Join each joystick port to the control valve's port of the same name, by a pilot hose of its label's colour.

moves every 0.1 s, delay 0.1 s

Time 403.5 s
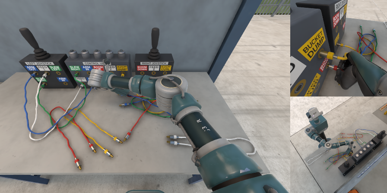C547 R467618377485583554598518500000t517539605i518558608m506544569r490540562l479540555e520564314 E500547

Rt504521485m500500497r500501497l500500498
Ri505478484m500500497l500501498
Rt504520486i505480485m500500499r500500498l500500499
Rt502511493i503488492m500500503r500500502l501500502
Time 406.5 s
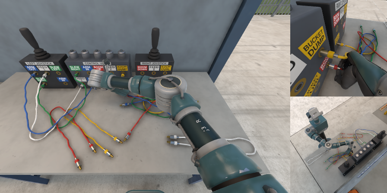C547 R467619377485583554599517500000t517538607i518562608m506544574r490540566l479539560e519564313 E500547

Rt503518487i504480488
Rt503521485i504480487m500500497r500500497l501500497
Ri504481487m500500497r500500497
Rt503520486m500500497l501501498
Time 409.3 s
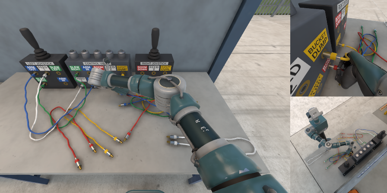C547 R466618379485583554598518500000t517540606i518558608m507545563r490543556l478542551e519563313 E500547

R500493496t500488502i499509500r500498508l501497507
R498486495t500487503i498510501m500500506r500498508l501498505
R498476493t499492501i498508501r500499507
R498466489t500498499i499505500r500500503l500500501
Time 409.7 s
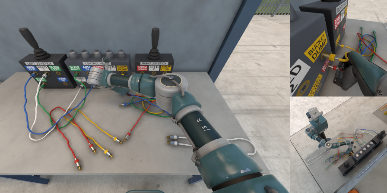C547 R466616378485583554598518500010t518530607i518565607m507543573r490541564l478539559e519562313 E500547

R499455483500498500500r500500501e509480504
R501448478500495499500r500500499
R505448472500485498500i500499500e530463504
R509452468499475498500i500498500e543452502
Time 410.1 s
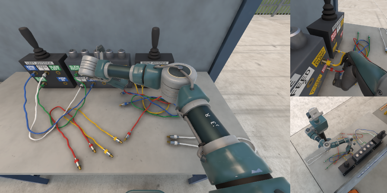C547 R466601373484583554598518502014t517527606i517570608m507544574r490540567l478539559e524553315 E500547

R513464467499467497500i500497500e553454498
R514475470499462497500i500497500
R513484473499460497500
R512489475499460497500
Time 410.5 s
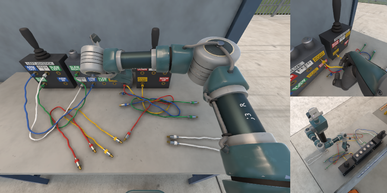C547 R469583359465584542588514545013t518527606i517567608m507544574r490540566l478539560e544536315 E500547

R511494476500460497500e556507490
R510496477501459498500
R510500478501459498500
R509502478502460498500
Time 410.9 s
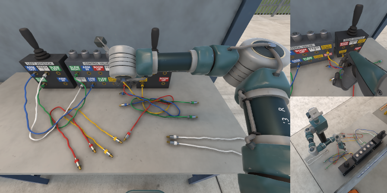C547 R474580348451585517549511587012t518528606i517566608m507544574r490540566l478539560e567537311 E500547

R509506478502460498500
R509509478502459499500
R509511478502459499500
R508514478502459500500
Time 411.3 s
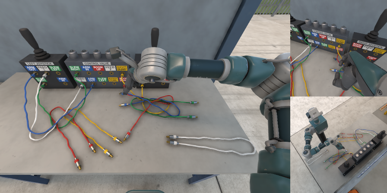C547 R478582338451587490493508599012t518528606i517566608m507544574r490540566l478539560e585543303 E500547

R508519477503460500500
R508524476503461500500
R508532474503463501500
R508540473502467501500
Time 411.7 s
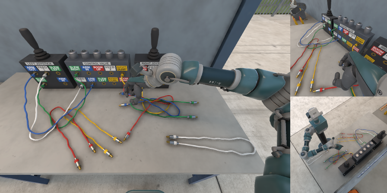C547 R482590328464588468440504580012t518528606i517566608m507544574r490540566l478539560e593551298 E500547

R506546475501478500500e504529495
R503546480501489500500e503522495
R500538486
R499526492
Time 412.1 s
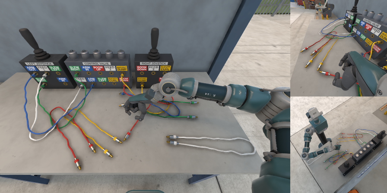C547 R485608318475588460417502556012t518528606i517566608m507544574r490540566l478539560e595562296 E500547

R498512496
hold
R499500499
hold
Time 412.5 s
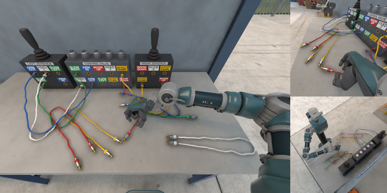C547 R485615316475588460417502555012t518528606i517566608m507544574r490540566l478539560e595566295 E500547

R499500498
R495503493
R490508487500499500500
R486516482500498500500
R486522480500498500500
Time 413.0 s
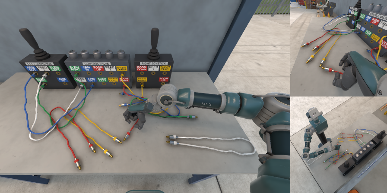C547 R484617313476588460417502555012t518528606i517566608m507544574r490540566l478539560e594566296 E500547

R490523484501498500500
R494521489
R496515494
R498510497
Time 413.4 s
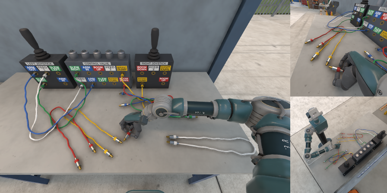C547 R480626307477588460415502553012t518528606i517566608m507544574r490540566l478539560e591571297 E500547

R499504499500500500500
R499502499
Rm499500501
hold
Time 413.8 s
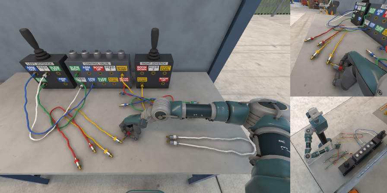C547 R479628307476588460415501553012t518528606i517566607m507544573r490540566l478539560e591573297 E500547

hold
Ri500501501m500500502
Rt500503500i500497501m500500501
R499499498t500505500i500496501
